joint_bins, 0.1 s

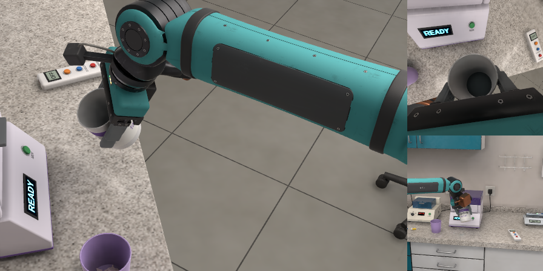R joints -41 2 93 5 62 127, 586 474 150, 26 32 -91, 96 0 28, 70. Camera -53 525 719, 69 -24 -68, -26 -96 7

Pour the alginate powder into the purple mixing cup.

132 128 130 140 122 128 140
